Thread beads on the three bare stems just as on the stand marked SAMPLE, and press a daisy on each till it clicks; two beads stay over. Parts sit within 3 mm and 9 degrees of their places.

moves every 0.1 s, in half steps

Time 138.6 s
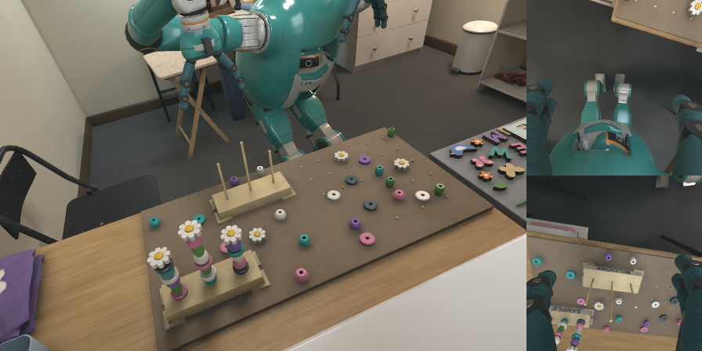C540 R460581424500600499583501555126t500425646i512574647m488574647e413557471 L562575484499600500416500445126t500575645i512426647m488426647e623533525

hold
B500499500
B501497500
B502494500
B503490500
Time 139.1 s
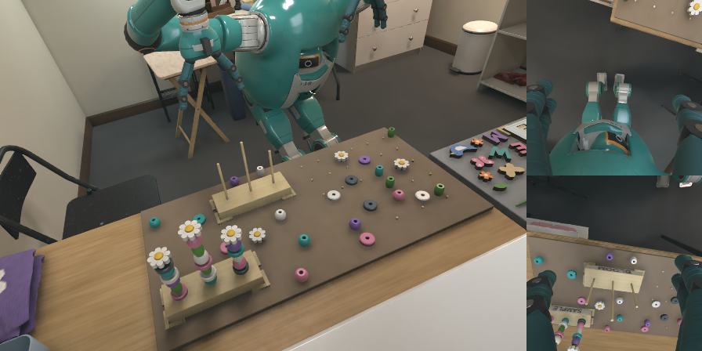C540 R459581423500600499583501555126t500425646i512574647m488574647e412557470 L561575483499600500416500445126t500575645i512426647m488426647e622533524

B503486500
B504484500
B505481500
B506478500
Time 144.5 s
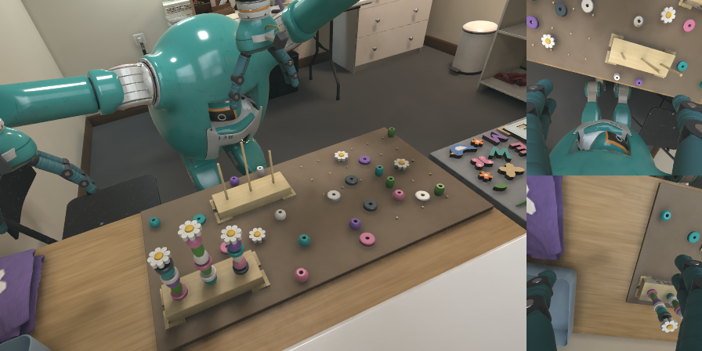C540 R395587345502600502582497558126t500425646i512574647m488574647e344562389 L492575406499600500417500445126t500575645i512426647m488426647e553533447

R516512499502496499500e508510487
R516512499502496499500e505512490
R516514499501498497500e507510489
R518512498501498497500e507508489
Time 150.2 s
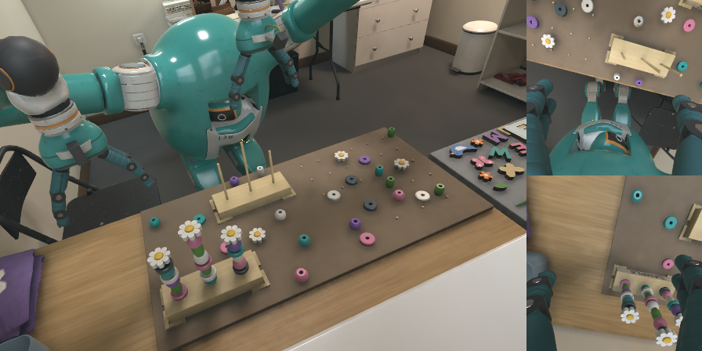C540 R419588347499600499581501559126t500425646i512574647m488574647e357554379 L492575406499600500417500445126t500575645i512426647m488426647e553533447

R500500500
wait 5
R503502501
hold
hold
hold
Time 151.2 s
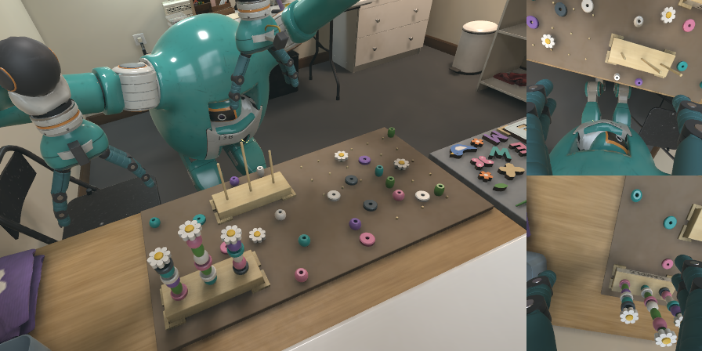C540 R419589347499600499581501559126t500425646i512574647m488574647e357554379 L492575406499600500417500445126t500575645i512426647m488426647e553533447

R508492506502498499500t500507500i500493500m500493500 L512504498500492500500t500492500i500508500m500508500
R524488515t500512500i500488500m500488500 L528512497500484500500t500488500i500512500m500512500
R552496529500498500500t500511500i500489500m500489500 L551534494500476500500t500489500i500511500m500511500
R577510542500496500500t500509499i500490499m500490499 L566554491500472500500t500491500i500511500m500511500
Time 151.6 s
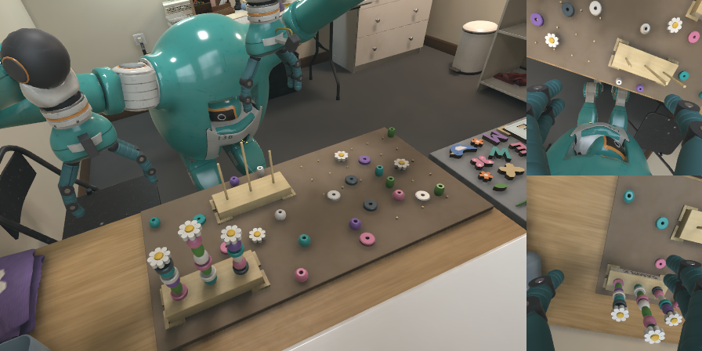C540 R425587351500600500580500560110t500436646i512563647m488563647e360554376 L498578405500600500423500436110t500564646i512437647m488437647e557535449

R591522546500496500500t500507500i500489500m500489500 L575566490500470500500t500493500i500511500m500511500
R594530543500496500500t500506500i500489500m500489500 L575570492500470500500t500494500i500511500m500511500
R597536538t500506500i500488500m500488500 L573572491500470500500t500494500i500511500m500511500
R599540531500496500500t500507500i500489500m500489500e582500456 L573574491500470500500t500494500i500511500m500511500e539534529
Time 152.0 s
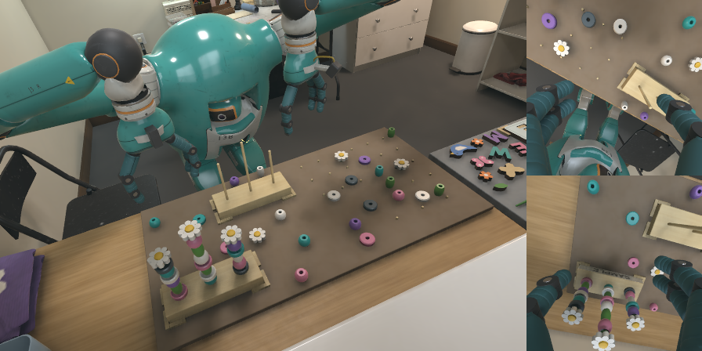C540 R446593360499600499578501562089t500444646i512550647m488550647e375554365 L514593403499600500440500420089t500556646i512450647m488450647e567543455

R598544522t500507500i500489500m500489500 L571576491500470500500t500493500i500511500m500511500
R597544514500496500500t500508500i500488500m500488500 L569576492500470500500t500492500i500511500m500511500
R599548507501496497500t500509500i500488500m500488500 L566578491499470498500t500491500i500512500m500512500
R599548499501496497500t500509500i500488500m500488500 L566580491499468498500t500491500i500512500m500512500
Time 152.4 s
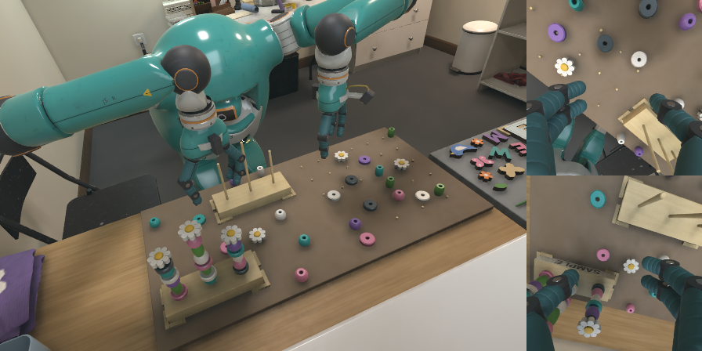C540 R465602363499600500576501564069t500452646i512538647m488538647e395557357 L527608402499600501457500410071t500549646i512461647m488461647e575551460

R596550491499496498500t500509500i500488500m500488500 L561580493500468500500t500491500i500506500m500506500
R596552485499496498500t500510500i500495500m500495500e591522489 L551576494498470501500t500491500i500506500m500506500e517532513
R594554479499496498500t500512500i500495500m500495500e589522494 L532560496497476499500t500489500e509518508
R590554474499496498500t500512500 L516540497499482498500t500499499i500502499m500502499e505512503
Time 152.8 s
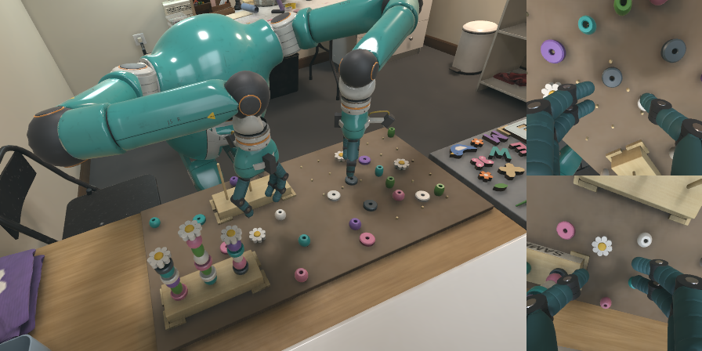C540 R489614360499600500575501567045t500465646i512527647m488527647e415562355 L540626400500600500480500402048t500536646i512471647m488471647e579558463

R585558472499496498500t500502499i500497499m500497499 L506520498500490500500t500496499i500505499m500505499
R577560470t500504499i500495499m500495499 Lt500495500i500501500m500501500
R554550478497496499500i500499500m500499500 L500500500t500495500
R527536487t500506499i500497499m500497499 Lt500495500
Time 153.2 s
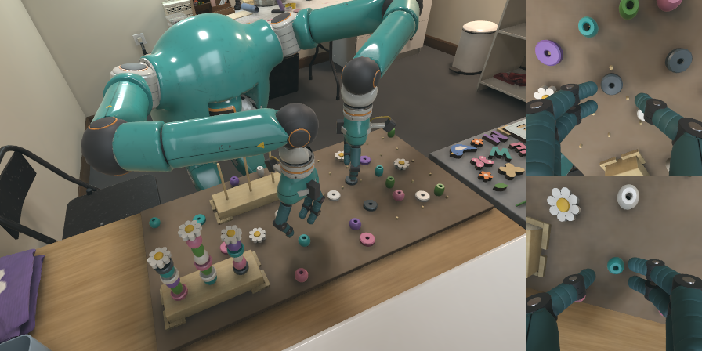C540 R504626355499600500573501569034t500471645i512523646m488523646e431569356 L541629400500600500485500401040t500531646i512473647m488473647e579559463

R509518495t500506499 Li500502499m500502499
R501506497t500500501i500501500m500501500 Li500499500m500499500
Rt500500501i500503501m500503501 Li500499500m500499500
Rt500499501
hold
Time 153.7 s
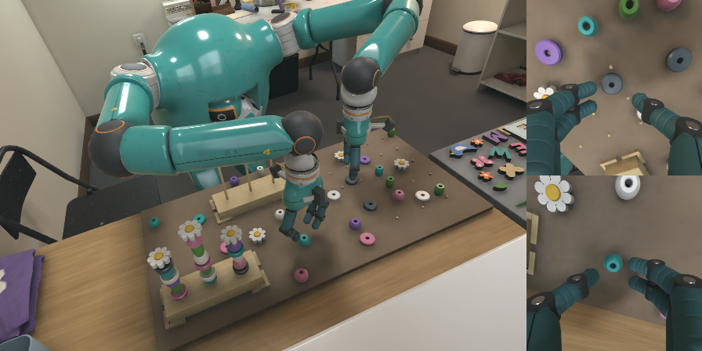C540 R506629354500600499572501569033t500474646i512524647m488524647e432570356 L541629400500600500485500401038t500528645i512473647m488473646e579559463

hold
hold
R497498499
hold
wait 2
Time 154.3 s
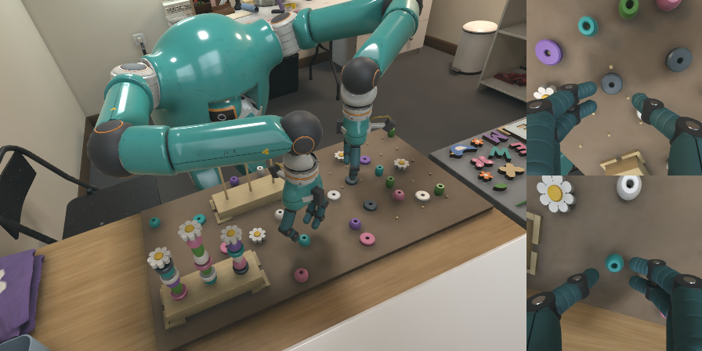C540 R505628354500600499572501569033t500474646i512524647m488524647e431570356 L541629400500600500485500401038t500528645i512473647m488473646e579559463

R499520498
R496540495t500504500i500496500m500496500
R497542497t500505500i500490500m500490500
R499532498t500505500i500495500m500495500
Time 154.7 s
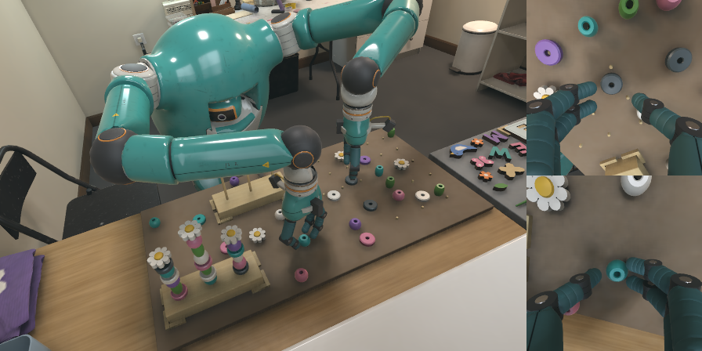C540 R505635353500600499572501569024t500478646i512519647m488519647e431574355 L541629400500600500485500401038t500528645i512473647m488473646e579559463

R500518500t500505500i500495500m500495500
Rt500505500i500496500m500496500
Rt500502499i500498499m500498499
Rt500504498i500496498m500496498
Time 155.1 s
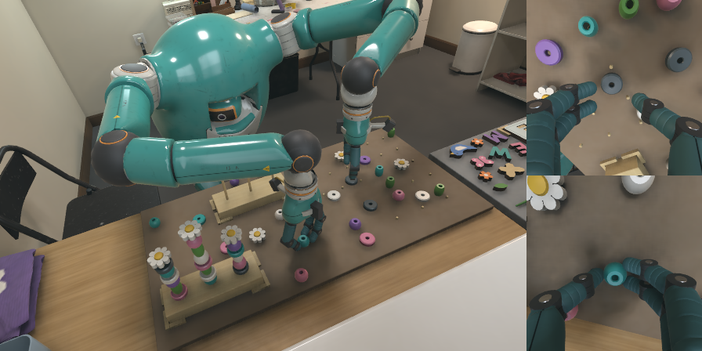C540 R505637353500600499572501569020t500480646i512517647m488517647e431575355 L541629400500600500485500401038t500528645i512473647m488473646e579559463

R500498500
R500486500502498499500t500506498i500496499m500496499
R499468503502494499500e498478501
R492442509500492500500e492464501
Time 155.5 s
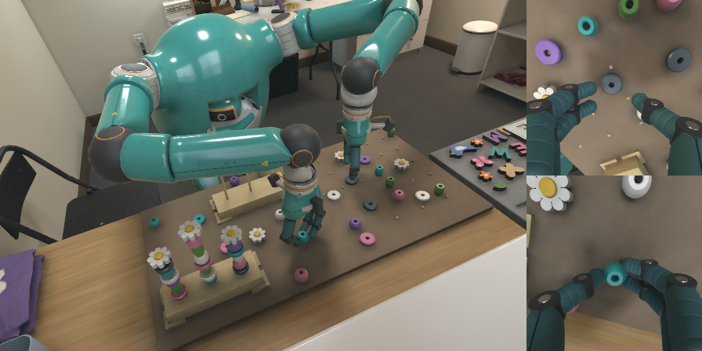C540 R505632353500600500570500571019t500481645i512517646m488517646e431573355 L541629400500600500485500401038t500528645i512473647m488473646e579559463

R485422520498492501500e485460501
R475416533500490500500e477458499
R466418543501490502500e471456501
R459420549501490502500e469458502
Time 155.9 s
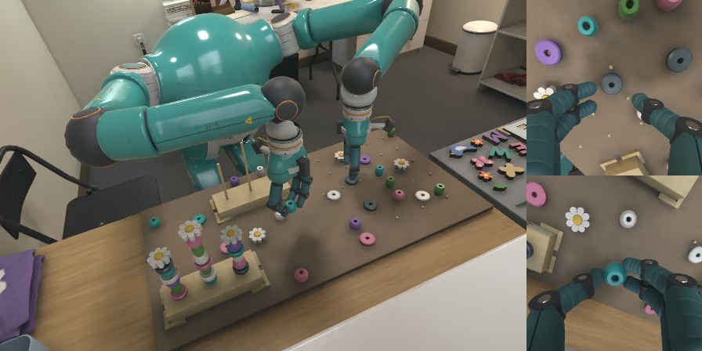C540 R499614361500600499565501576019t500481645i512517647m488517646e426564355 L541629400500600500485500401038t500528645i512473647m488473646e579559463

R457424554500490500500e472462503
R456428557500492500500e468462504
R454430557501492502500e473462507
R452434560501490502500e473466507
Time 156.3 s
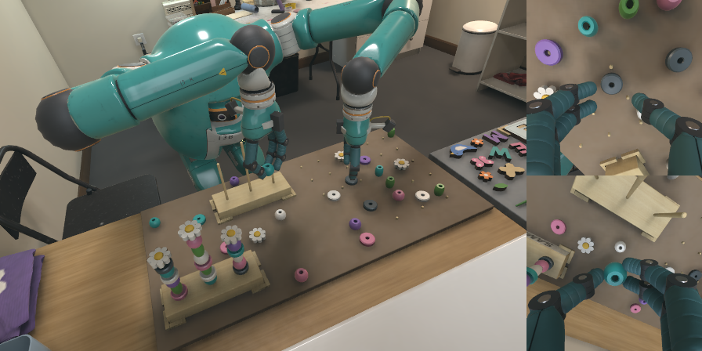C540 R489599374500600499560501580019t500481645i512517647m488517646e419555356 L541629400500600500485500401038t500528645i512473647m488473646e579559463

R453436562503490501500e473464509
R453442562503490501500
R454450559501490502500
R464466545501492502500
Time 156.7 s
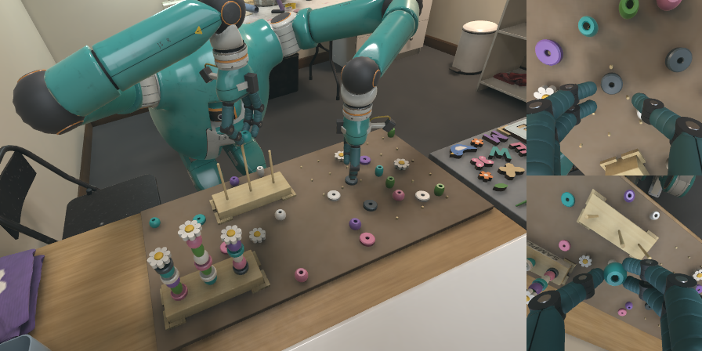C540 R479587387500600499553501585019t500481645i512517647m488517646e414548358 L541629400500600500485500401038t500528645i512473647m488473646e579559463

R478484528503494501500
R490496514
hold
hold
hold
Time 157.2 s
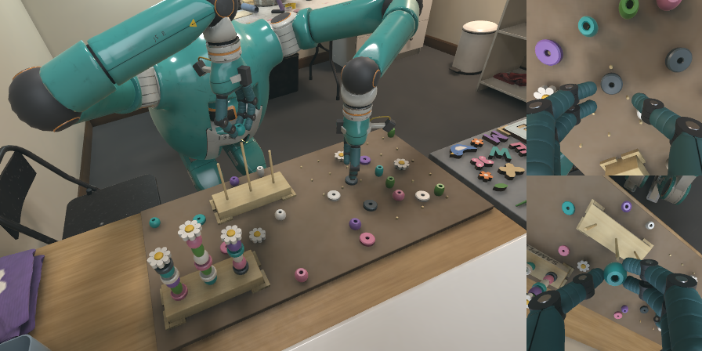C540 R477586390500600500552500585019t500481645i512517647m488517646e412547359 L541629400500600500485500401038t500528645i512473647m488473646e579559463

R497512505 L501528502
R495524510 L503554503t500496500i500504500m500504500
R496528508 L503554503t500492500i500507500m500507500
R499524503 L500536500t500496499i500503499m500503499
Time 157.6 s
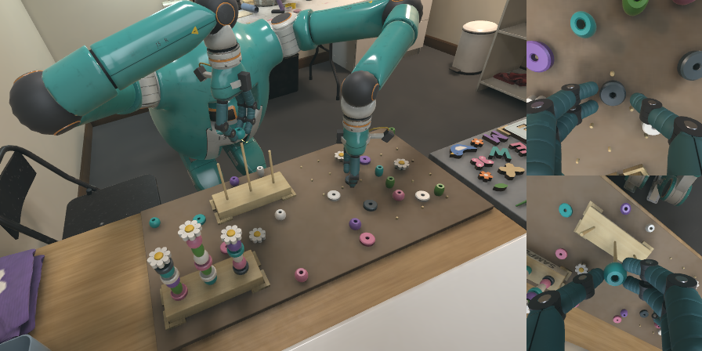C540 R476590391500600500552500585019t500481645i512517647m488517646e412549358 L541637400500600500485500401032t500525646i512476647m488476647e579563462

R498524501 L500518500t500498500i500502500m500502500
R500528500 Lt500496500i500504500m500504500
R502544499e496514495 Lt500497501i500503501m500503501
R500560500 Lt500496500i500504500m500504500
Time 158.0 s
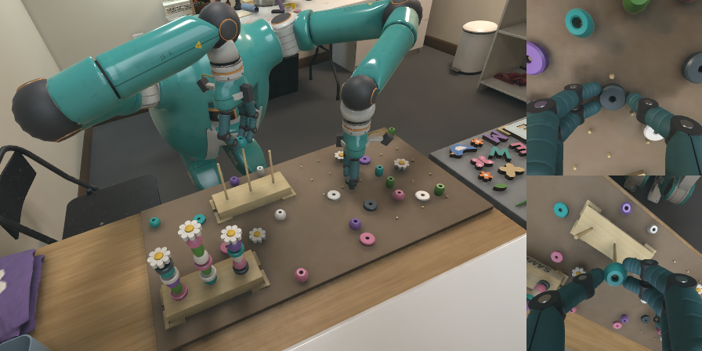C540 R476597391500600500552500585019t500481645i512517647m488517646e412551357 L541638400500600500485500401028t500522646i512478647m488477647e579564462

R498566501 Li500505500m500505500
R498566501 Lt500497499i500502499m500502499
R500558500 Lt500494498i500504499m500504499
R500550500t500503499m500497499
